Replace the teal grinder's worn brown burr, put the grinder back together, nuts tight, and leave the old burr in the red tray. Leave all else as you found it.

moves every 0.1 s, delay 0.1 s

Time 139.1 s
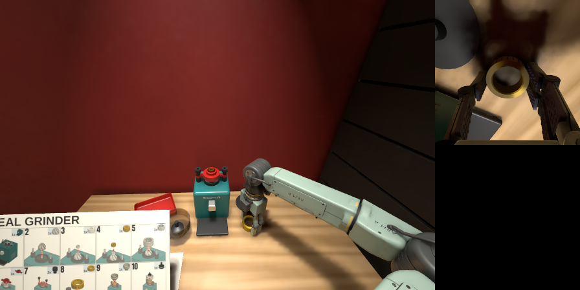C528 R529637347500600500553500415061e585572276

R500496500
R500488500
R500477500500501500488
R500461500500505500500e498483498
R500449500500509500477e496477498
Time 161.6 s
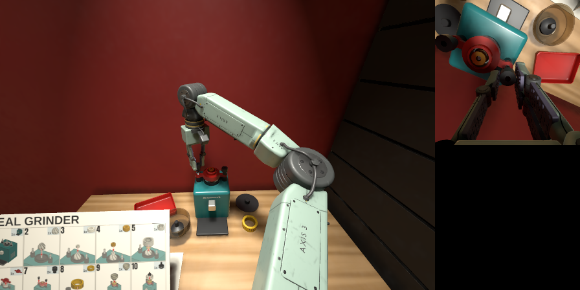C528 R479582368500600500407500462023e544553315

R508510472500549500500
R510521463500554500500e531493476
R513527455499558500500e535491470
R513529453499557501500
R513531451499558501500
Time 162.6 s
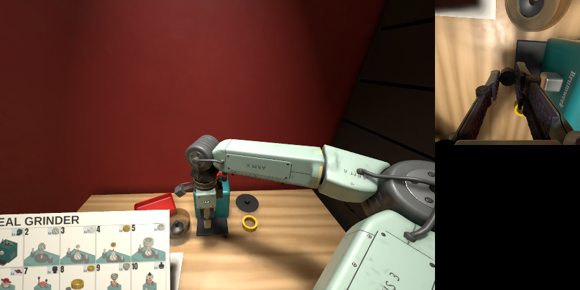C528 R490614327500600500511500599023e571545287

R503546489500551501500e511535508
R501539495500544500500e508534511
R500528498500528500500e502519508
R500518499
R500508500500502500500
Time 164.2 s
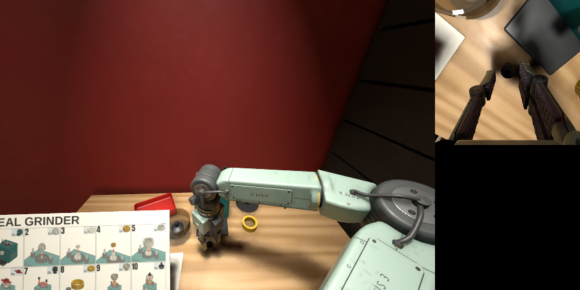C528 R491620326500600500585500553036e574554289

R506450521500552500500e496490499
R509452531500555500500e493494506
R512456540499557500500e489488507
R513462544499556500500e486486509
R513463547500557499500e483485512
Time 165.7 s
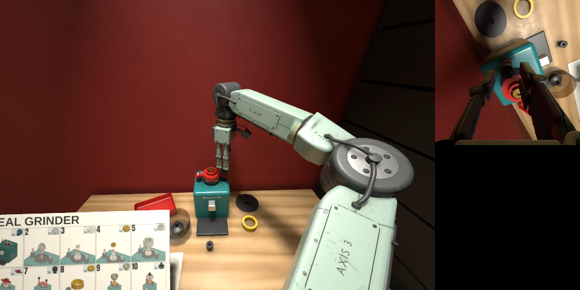C528 R505582371499600500459499409036e557540299

R500500500
R501500500
R500505500
R499510500
R499511500
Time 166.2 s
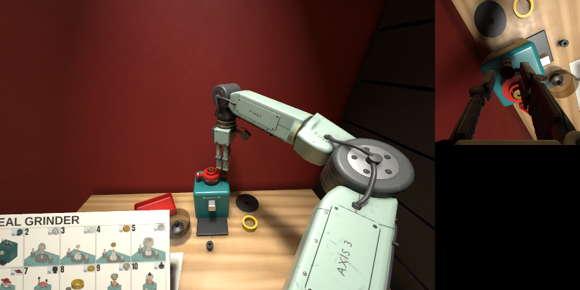C528 R504585371500600500459500409036e557541299

R500510500500500499481
R500506500
R500502500
R500501500
hold
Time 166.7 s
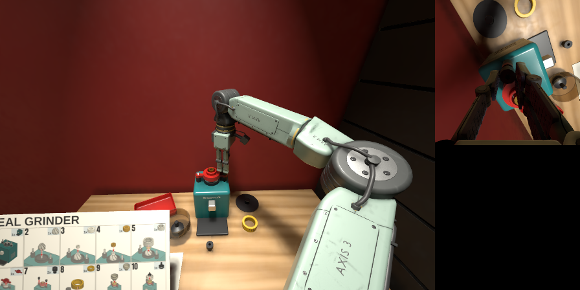C528 R504587371500600500459500409024e558542300

hold
R500500499500485500492
R500500499500470500500
R500500499500457500500
R500500499500448500500
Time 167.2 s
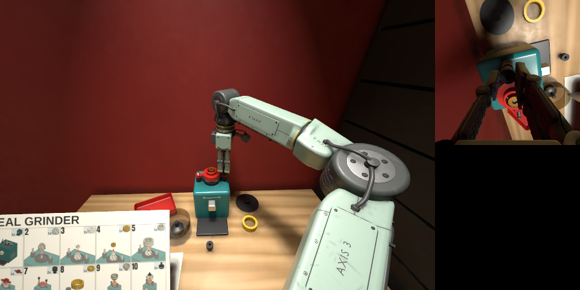C528 R504587371500600500508500400023e558545301

R500500500500444500500
R500500500500444500500e502517508
R500500500500443500500
R500500500500444500500
R500500500500443500500
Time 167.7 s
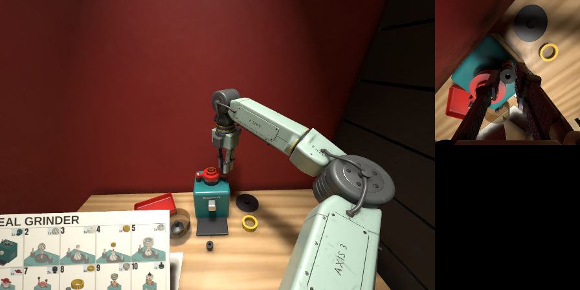C528 R504587370500600500586500449023e560553304

R500500500500443500500e499500501
R500500500500444500500
R500500501500444500500e500502501
R500500501500443500500e499497500
R500500501500444500500
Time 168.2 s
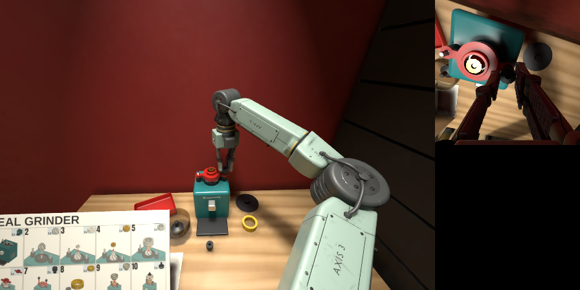C528 R504587370500600500587500550023e560553304

R499500501500442500500e500501500
R499500501500444500500e500496498
R499500501501442500500
R499500501500443500500e499499500
R499500500500443500500e500499499
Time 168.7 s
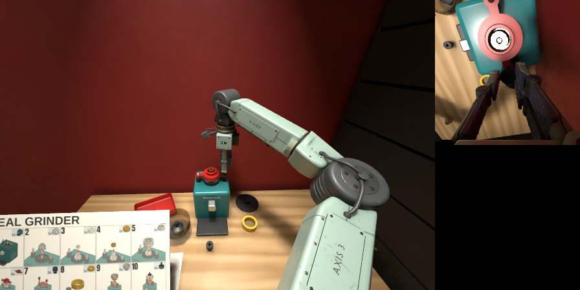C528 R505587371500600500487500599023e559553304

R499500500500444501500
R499500500500443501500e500499500
R498500500500444500500e500496498
R498500500500443500500
R499500500500444500500e500499499
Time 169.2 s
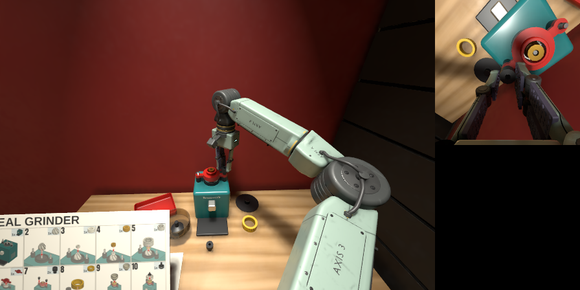C528 R505587371500600500407500537023e559554305

R499500499500452500500e500495498
R499500499500466500510
R499500499499493500503
R499501499500522500509
R500500500500544500500
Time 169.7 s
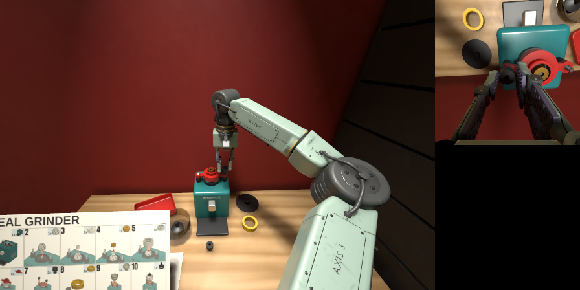C528 R504587371500600500401500514026e560552304

R500500500500555501500
R500500500500558500500
R500500500500559500500
R500500500500559500500e497482491
R500500500500558501500e498490495
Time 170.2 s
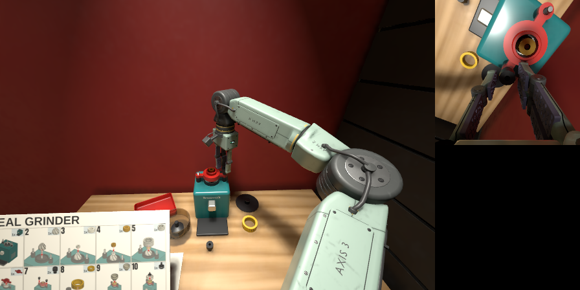C528 R504587370500600500475500597032e558545301

R500499500500559500500e500497498
R500500500500560500500e501502501
R500500500500559500500e501501500
R500501500500560500500e500499498
R500500500500559500500e500500499
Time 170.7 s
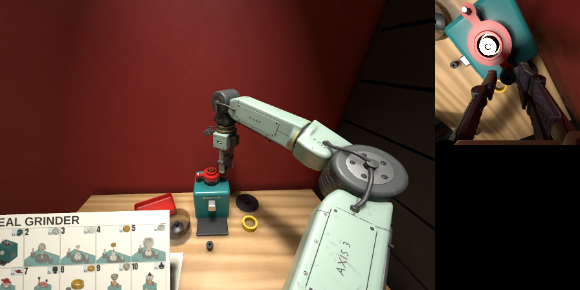C528 R504587371500600500568500574032e558544300

R500500500500560500500e500500500
R500500500500558500500e501502501
R500500500500559500500
R500500500500559500500e501501500
R500500500500558500500e500501500
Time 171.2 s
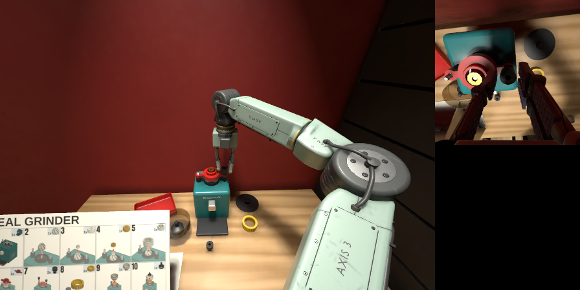C528 R504587371500600500596500473032e558544300

R500501500500560500500e501504501
R500500500500559500500e500500500
R500500500500560500500e501503501
R500500500500557500495
R500500500500550500500e498493497
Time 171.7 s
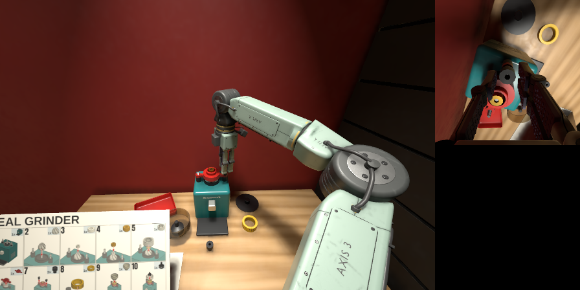C528 R504587370500600500519500402032e558544300

R500499500500538500500e499497499
R500500500500522500500
hold
hold
hold
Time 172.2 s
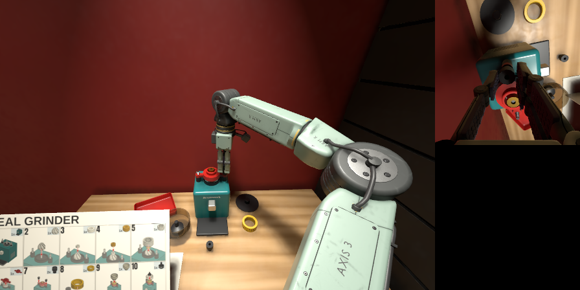C528 R504587370500600500483500401027e558543300

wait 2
R500500500500485500490
R500500500500469500500
R500500500500456500500
R500500499500446500500e503517508
R500500500500441500500
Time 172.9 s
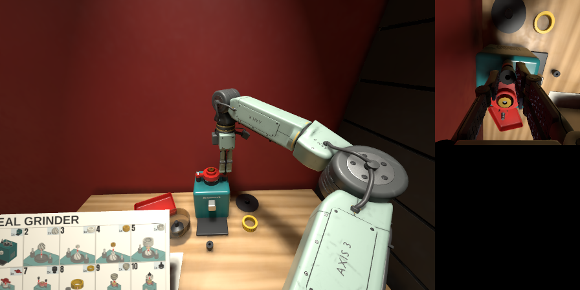C528 R504587371500600500544500410023e559548302

R500500500500442500492
R500500500500441500500
R500500500500441500500
R500500500500442500500e499499501
R500500500500442500500
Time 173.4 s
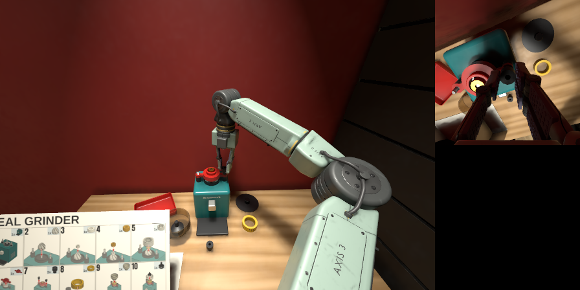C528 R504587370500600500600500498023e560553304

R500500500500440500500e500501501
R500500500500440500500e500500500
R500500500500442500500
R500500500500440500500e500497498
R499500500500442500500
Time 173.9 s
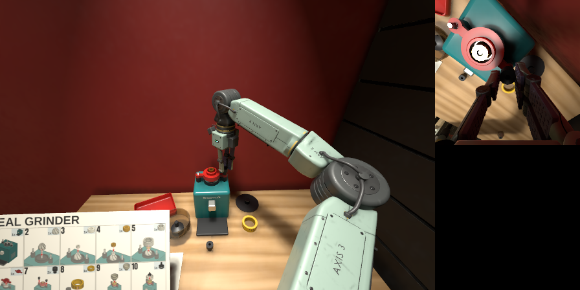C528 R505587370500600500556500583023e560553304

R499500500500441500500e499502502
R499500500500441500500e500497499
R499500500500440500500
R499500500500441500500e500504501
R499500500500441501500e501499498
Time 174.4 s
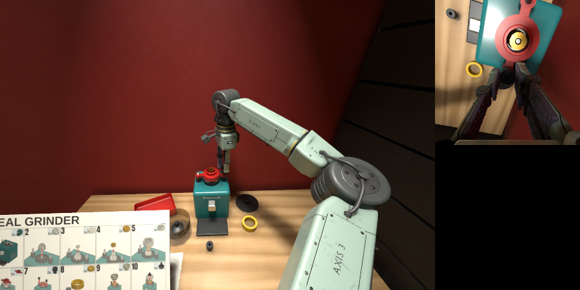C528 R505587371501600500441500581023e559554305

R499500500500441501500
R499500500500444500500e500499500
R499500500500450500500e500494497
R499500500500465500510
R499500500500493500503
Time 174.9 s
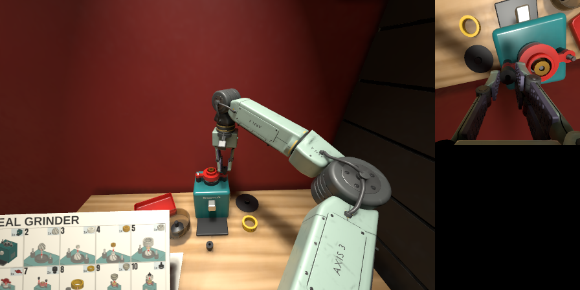C528 R505587371500600500400500501023e560553304

R499500500500522500509
R500500499500543500500
R500500500500554500500
R500500500500558500500
R500500500500558500500
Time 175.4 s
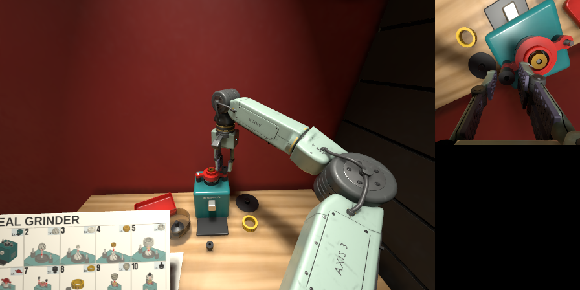C528 R504587371500600500421500561032e559548302

R500500499500559501500
R500500500501559501500e500494497
R501500500500558500500
R500500500500560500500e500501500
R500499500500560500500
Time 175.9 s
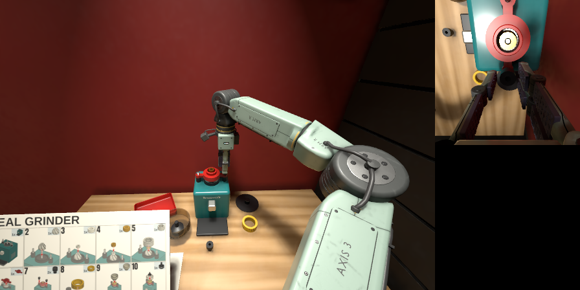C528 R504587370500600500520500598032e558544300

R500500500500558500500e501503501
R500500500500558500500
R500501500500559500500e501501500
R500500500500558500500e501502500
R500500500500558500500e501503501
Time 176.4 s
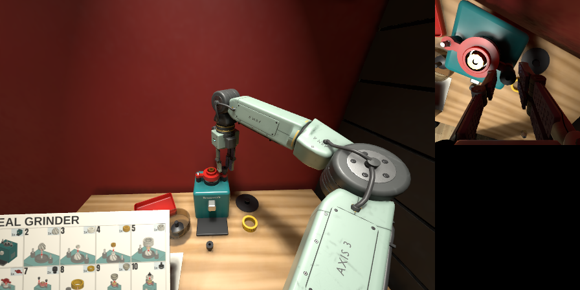C528 R504587370500600500599500515032e558544300

R500500501500558500500e500501500
R500500500500559500500e500498498
R500500500500559500500e500500499
R500500500500560500500e500500500
R500500500500559500500e501502501
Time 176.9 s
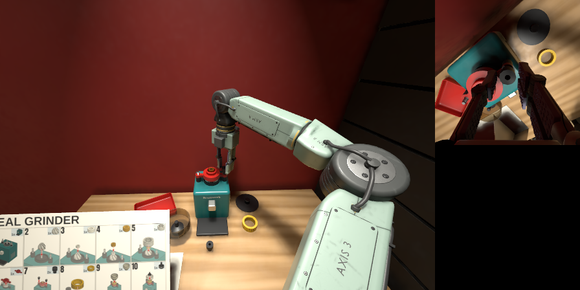C528 R504587371500600500558500419032e558544300

R500500500500558500495
R500501500500549500500e500499499
R500500500500536500485e501506502
R500500500500507500500
R500500499500478500500
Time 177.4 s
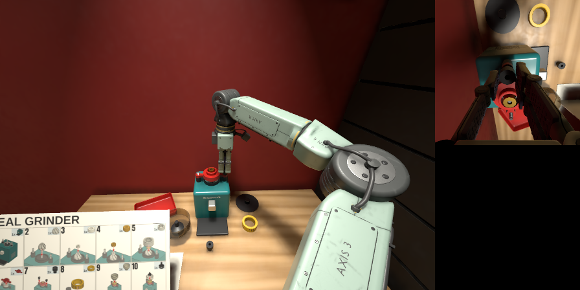C529 R504587371500600500492500400024e559545301

R500500499500457500500
R500500500500445500492
R500500500500441500500
R500500500500440500500
R500500500500442500500e501515507
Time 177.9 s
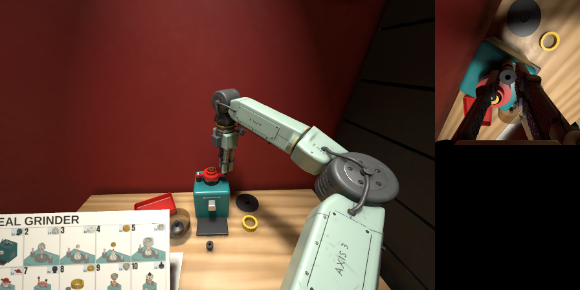C528 R504587370500600500571500429023e560551303

R500500500500442500500e500505503
R500500501500440500500
R500500501500441500500e500500500
R500500501501441500500e500495498
R500500501501441500500
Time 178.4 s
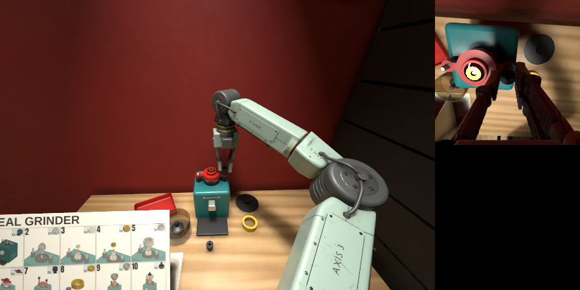C528 R504587370500600500595500531023e560553304

R499500501501441500500e500501500
R499500501500441500500e499497499
R499500501500441500500
R499500501501441500500e500498499
R499500501500440500500e500497499
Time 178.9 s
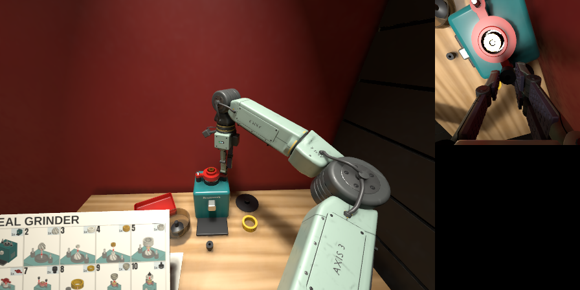C528 R505587370500600500504500600023e559553304

R499500500500441500500
R498500500500440501500e500498499
R498500500500440501500
R498500500500441500500e500505502
R498500500500443500500e500497499
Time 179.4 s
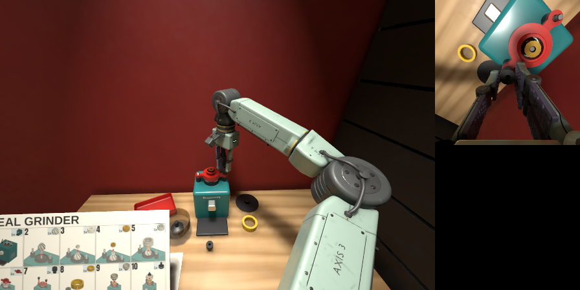C528 R505587371500600500418500557023e559554305

R499500499500452501500
R499500499500461500500
R499500499499479500500
R499500499499493500500
hold
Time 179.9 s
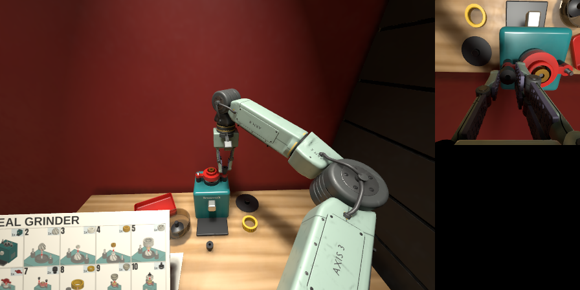C528 R505587371500600500400500493023e560555305

hold
R499500499500515500510
R499500499500532500509
R499500499500546501500
R500500500500554501500
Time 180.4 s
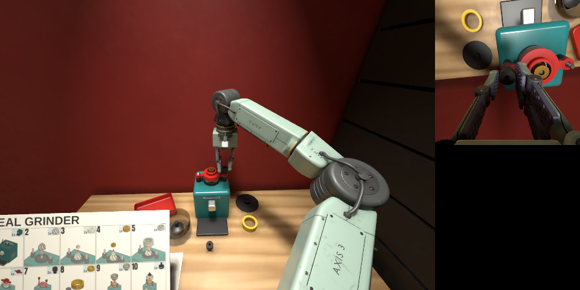C528 R504587371500600500406500533032e560552304

R500500500500557500500e498483492
R500500500499559500500
R500500500500560500500
R500500500500559500500
R500500500500558500500e500497498
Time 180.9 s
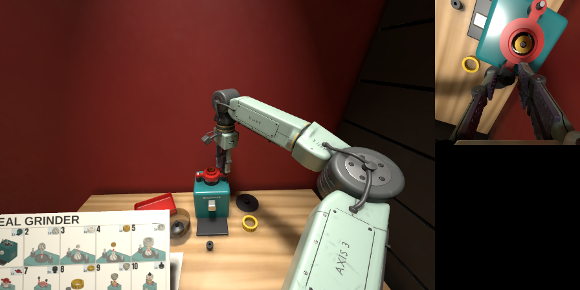C528 R504587371500600500476500597032e558543300

R500499500500558500500e502502499
R500500500500559501500e502504501
R500500500500560500500
R500501500500558500500e501501500
R500500500500560500500
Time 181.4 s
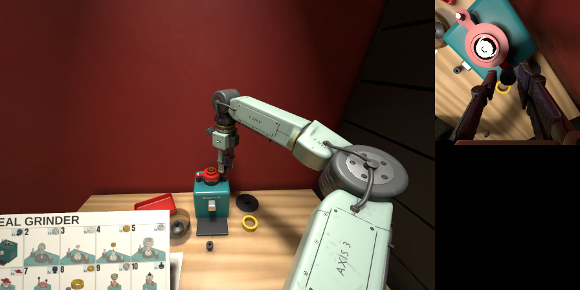C528 R504587371500600500575500566032e558544300

R500501500500559500500e501502500
R500499500500558500500e500501500
R500500500500559500500e501503501
R501500500500560500500e500500500
R500501500500558500500e501502500
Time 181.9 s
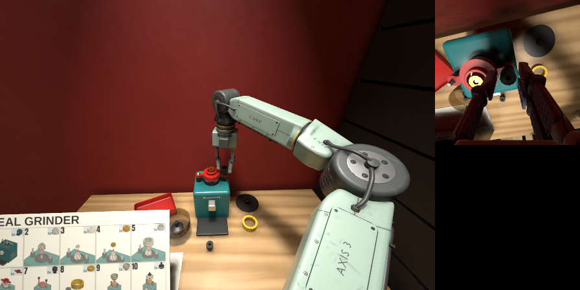C528 R504587371500600500592500461032e558544300

R500500500500558500500e500500500
R500500500500559500500e500499500
R500500500500558500495e500500500
R500500500500550500500
R500500500500536500485
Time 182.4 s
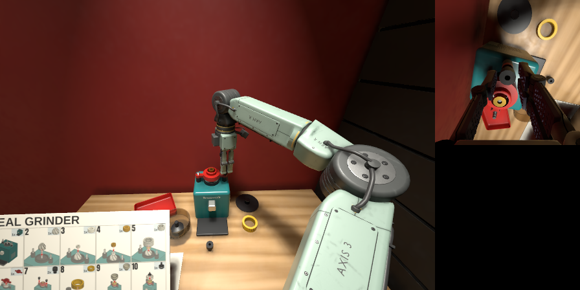C528 R504587371500600500502500400028e558543300

R500500500500508500500
R500500499500480500500
R500500499500460500500
R500500500500449500492e503516508
R500500500500445500500
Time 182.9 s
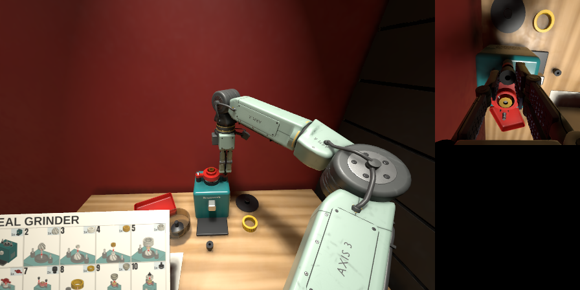C528 R504587371500600500529500404023e559546301

R500500500500445500500
R500500500500446500500
R500500500500445500500
R500500500500445500500
R500500500500445500500e500503501
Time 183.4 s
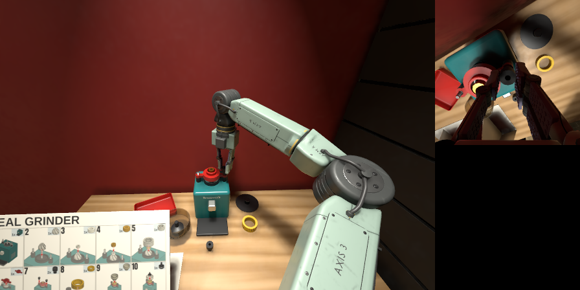C528 R504587370500600500599500486023e560553304

R500500501500446500500
R500500501500445500500
R500500501501444500500e500497499
R499500501501445500500
R499500501501447500500
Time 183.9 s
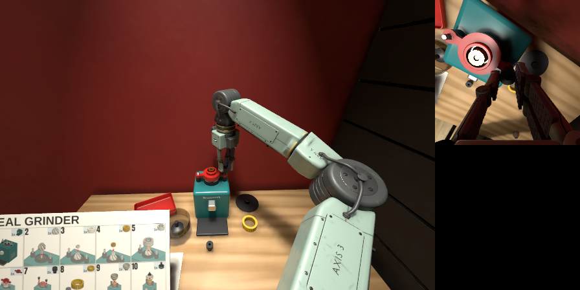C528 R505587370500600500571500570023e560554304

R499500501500445500500e499496499
R499500501500445500500
R499500500501445500500
R499500500500445500500e500497498
R499500500500444500500
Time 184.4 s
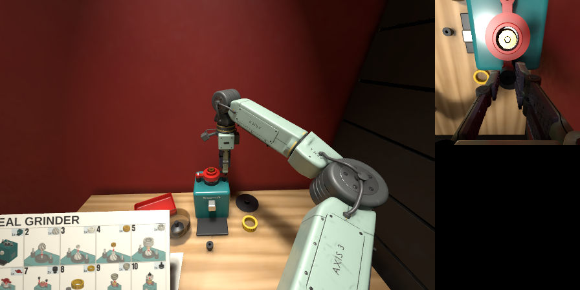C528 R505587370501600500467500594023e559553304

R498500500500446501500e500503501
R498500500500445500500e500497499
R498500500500446500500
R499500500500446500500e500504502
R499500500499453500500e499497499
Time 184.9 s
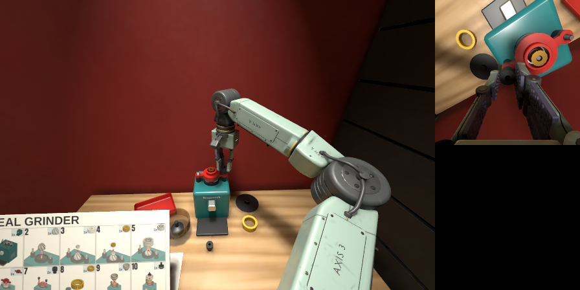C528 R505587371501600501402500521023e560554305

R499500499499460500500e500494497
R499499499500466500500
R499498499500474501500
R499498499499485501500
hold
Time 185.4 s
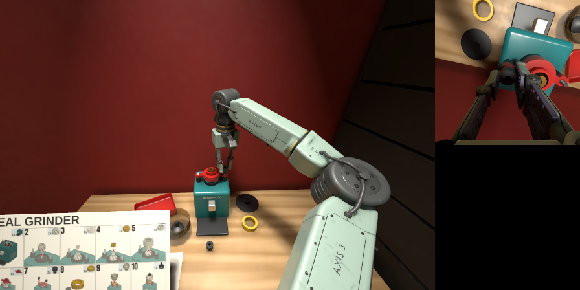C528 R504587371500600501405500468023e559554304

hold
R500491499
R500484498500502500500
R502485493500509500500
R505495486500517500500
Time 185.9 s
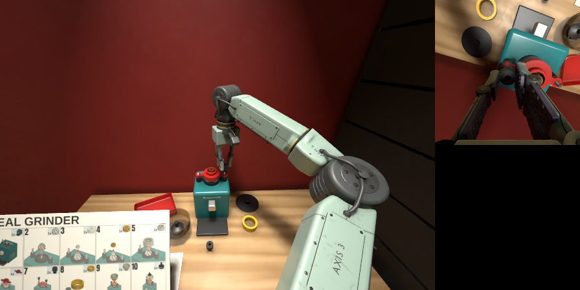C528 R505582369500600500404500471023e559551304

R510507475500524500500
R513517465500527500500
R516523458499528500500
R517527455499529501500e531502460
R517532456499529501500e529504459
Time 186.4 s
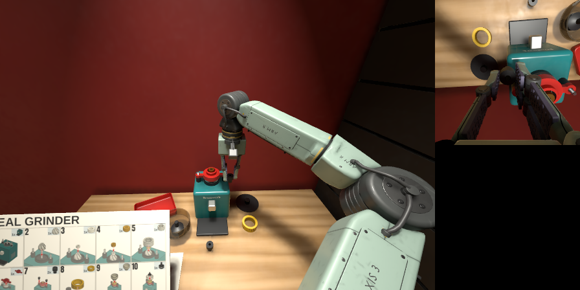C528 R511590353500600501401500515023e573552288

R515536460499528501500
R512543468499528501500
R509550475499529500500
R505552485499528500500
R502552492500527500500
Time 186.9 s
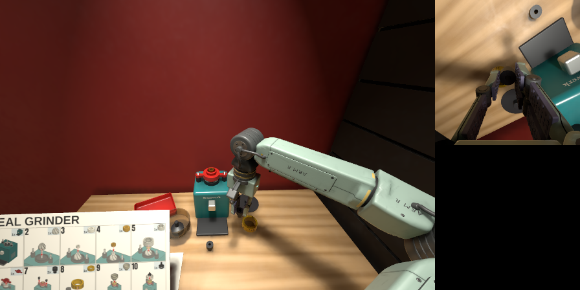C528 R518616335500600500426500568023e583557273

R501545497500523500500
R501535499500519500500
R500523500501511500500
R500515501
R500507500
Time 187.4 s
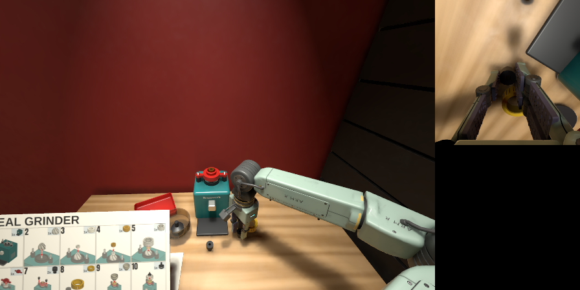C528 R518633334500600500448500585023e585563274

hold
hold
hold
R500499501500500500513
hold
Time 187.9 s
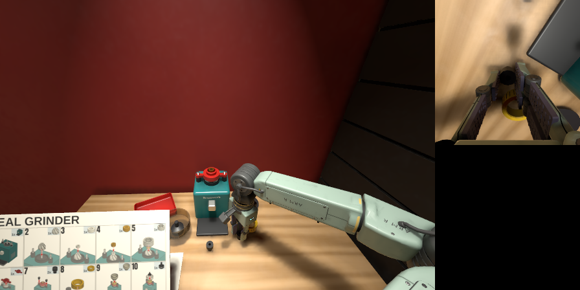C528 R518634334500600500448500585023e585563274

R500498500
R500496500
R500488500
R500478500500501500510
R500464500500504500500
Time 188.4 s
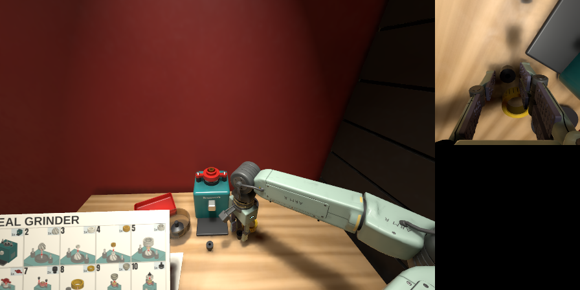C528 R518628334500600501448500586040e584560273

R500453500500507500517
R499444501500510500500
R497441504499511500516e491477500
R491445513499511500500e486479512
R484450523499511500518e481483525
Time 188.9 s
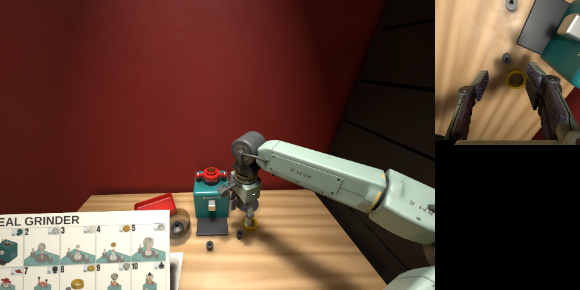C528 R516599337500600501464500593067e580548273

R475461533500510500500e474484536
R469474541500510500500e469493546
R466482547500511500500e465501552
R465488548500511500500e461500548
R467491544501511500500
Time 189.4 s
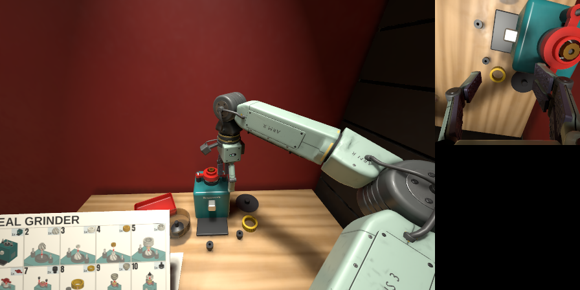C529 R500585358500600499483501599078e562544296

R472494537501510500500
R482499525501509500500
R490505515501507500500
R496505507501504500500
hold
